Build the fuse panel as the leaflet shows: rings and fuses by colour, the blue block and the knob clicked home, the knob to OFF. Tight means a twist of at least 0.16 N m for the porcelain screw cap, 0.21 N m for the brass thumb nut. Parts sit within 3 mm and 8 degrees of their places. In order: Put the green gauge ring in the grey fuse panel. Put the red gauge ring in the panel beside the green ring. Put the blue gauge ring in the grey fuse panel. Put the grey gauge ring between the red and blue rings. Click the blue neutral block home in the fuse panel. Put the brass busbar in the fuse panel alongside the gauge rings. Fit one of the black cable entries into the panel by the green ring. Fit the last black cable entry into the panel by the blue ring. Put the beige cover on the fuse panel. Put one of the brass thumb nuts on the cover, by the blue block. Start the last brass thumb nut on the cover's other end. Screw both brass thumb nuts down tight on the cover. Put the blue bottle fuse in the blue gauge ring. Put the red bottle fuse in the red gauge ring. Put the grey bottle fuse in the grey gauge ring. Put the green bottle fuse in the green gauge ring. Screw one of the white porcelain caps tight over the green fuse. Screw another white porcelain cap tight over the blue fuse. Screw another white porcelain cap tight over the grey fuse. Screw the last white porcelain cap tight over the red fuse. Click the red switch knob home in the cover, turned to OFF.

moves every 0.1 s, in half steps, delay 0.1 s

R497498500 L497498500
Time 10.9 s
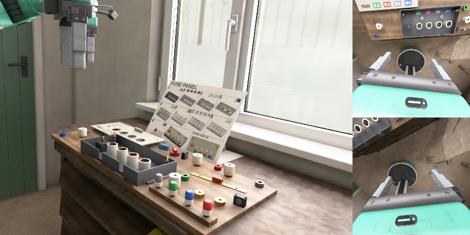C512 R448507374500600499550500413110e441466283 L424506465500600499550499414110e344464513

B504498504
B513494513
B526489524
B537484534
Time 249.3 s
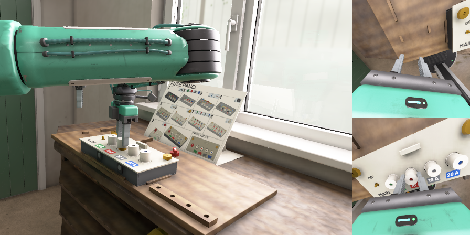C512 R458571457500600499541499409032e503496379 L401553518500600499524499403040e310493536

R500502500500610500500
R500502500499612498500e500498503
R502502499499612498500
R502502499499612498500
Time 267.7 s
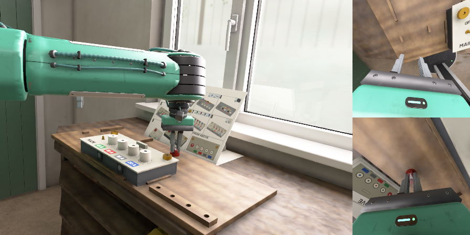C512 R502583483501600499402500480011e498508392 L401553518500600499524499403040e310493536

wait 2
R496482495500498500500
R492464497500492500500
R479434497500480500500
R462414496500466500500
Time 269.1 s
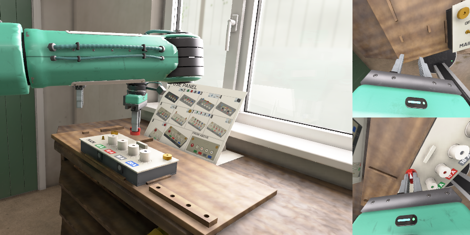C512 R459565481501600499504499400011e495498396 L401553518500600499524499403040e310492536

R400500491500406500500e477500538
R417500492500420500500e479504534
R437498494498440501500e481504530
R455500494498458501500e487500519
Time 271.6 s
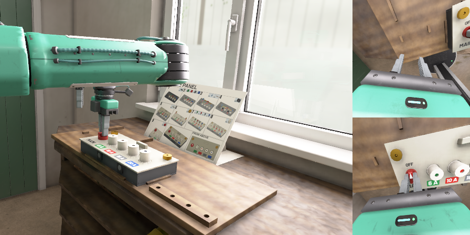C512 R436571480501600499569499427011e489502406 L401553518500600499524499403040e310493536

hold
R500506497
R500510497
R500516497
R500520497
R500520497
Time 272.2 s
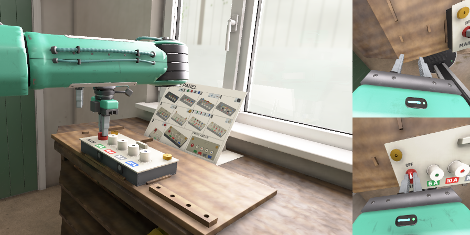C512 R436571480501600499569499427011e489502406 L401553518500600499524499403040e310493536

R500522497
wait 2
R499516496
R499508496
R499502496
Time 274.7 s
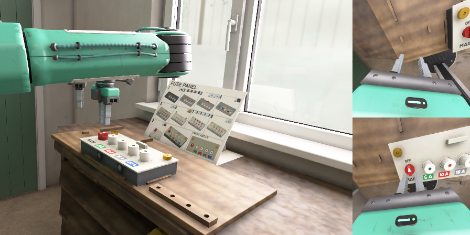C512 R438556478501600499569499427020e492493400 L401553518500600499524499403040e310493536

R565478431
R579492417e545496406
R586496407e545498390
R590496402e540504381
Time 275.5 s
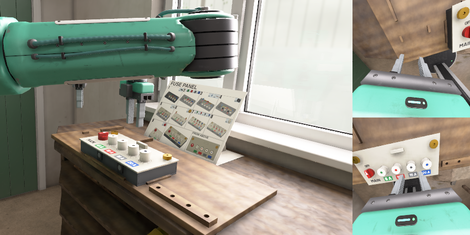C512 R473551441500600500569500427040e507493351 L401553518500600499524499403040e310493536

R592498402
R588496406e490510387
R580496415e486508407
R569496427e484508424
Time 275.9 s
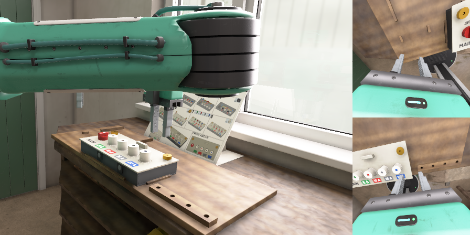C512 R493551420500600499569499427040e505496326 L402553518500600499524499403040e310492536

R552498444e486504444
R536498462
R519498479
R508498491
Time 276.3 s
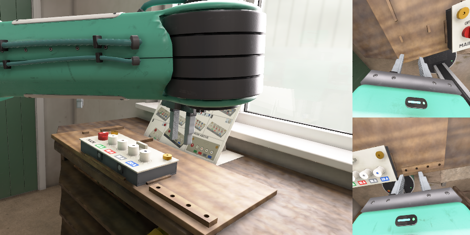C512 R504550409500600499569499427040e503497316 L402553518500600499524499403040e310493536

R502498496
hold
R497498500502500499500
hold
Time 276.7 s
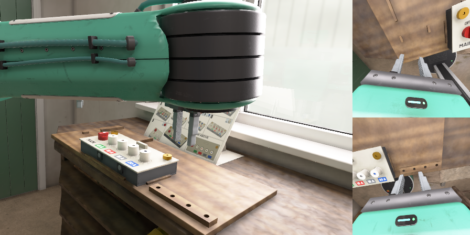C512 R504550409500600499569499427040e503497316 L402553518500600499524499403040e310493536

hold
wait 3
R498498501
hold
hold
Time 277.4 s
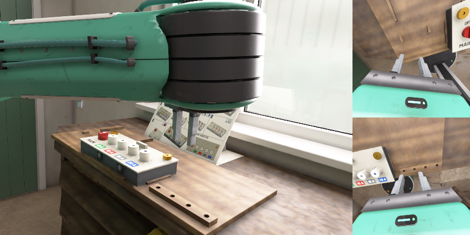C512 R504550409501600499569499427040e503497316 L402553518500600499524499403040e310493536

hold
hold
hold
hold
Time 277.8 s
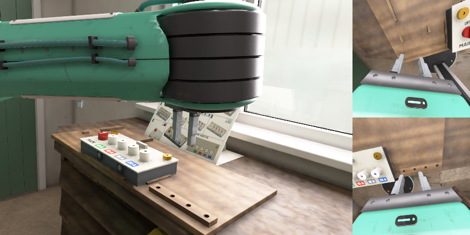C512 R504550409501600499569499427040e503497316 L402553518500600499524499403040e310493536

hold
hold
hold
hold
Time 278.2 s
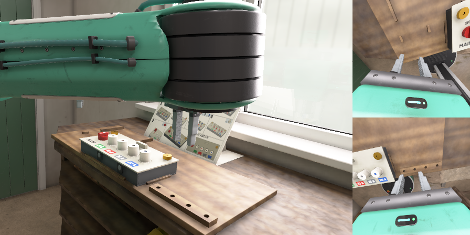C512 R504550409501600499569499427040e503497316 L402553518500600499524499403040e310493536

done
